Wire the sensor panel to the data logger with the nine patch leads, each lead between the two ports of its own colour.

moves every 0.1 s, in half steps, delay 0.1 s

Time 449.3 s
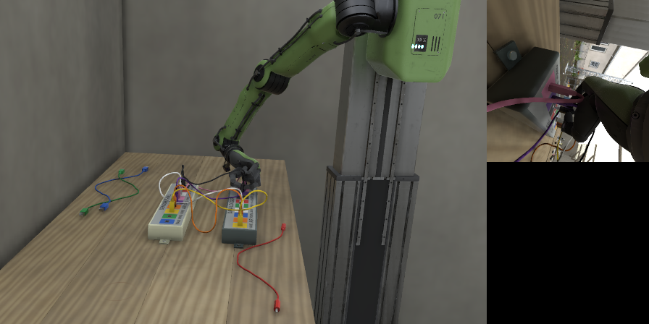C517 R504622594478542412597498475001t516535606i519556608m507546562r490543555e522541616

Rt502513494i502488493
Rt502509496i501491495
Ri500491495
hold
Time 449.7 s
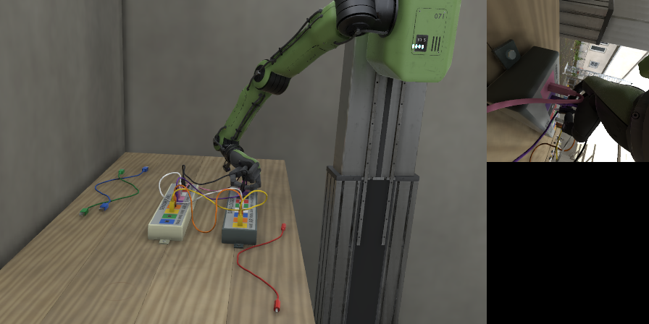C517 R504621593478541411597498475001t516535606i519557608m507545562r490543555e522541616

hold
hold
hold
R502500500496504494500
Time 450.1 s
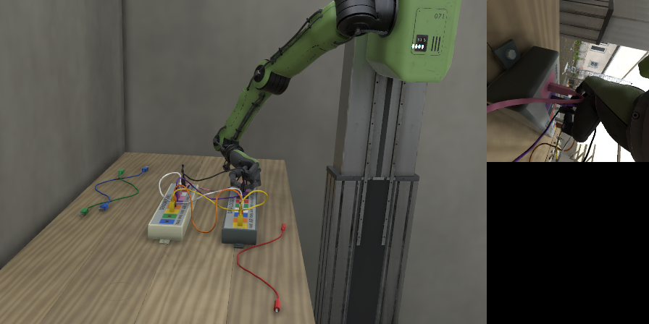C517 R504621593478541411597498475001t517535606i519557608m507545562r490543555e522541616

R500502498492508490500
R500502498492510492500
R502502498494508494500t502511495i502489494
R504502498496506496500t502513493i502487492
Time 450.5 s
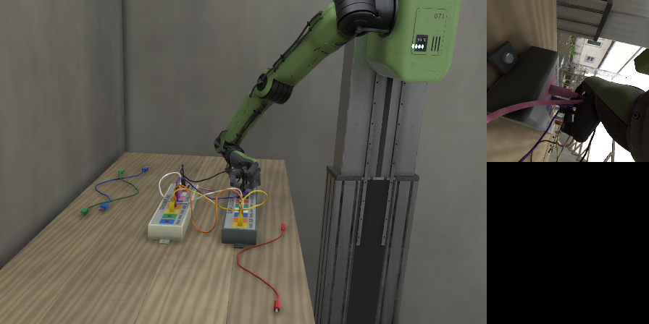C517 R503621593475539411595491470001t517535606i519557608m507545562r490543555e524547612

R504502498t503515492i503486491
R504506496500502498500t503517491i502484490
R504510496500502500500t504518490i502483489
R502512496500504502500t504519489i504482488
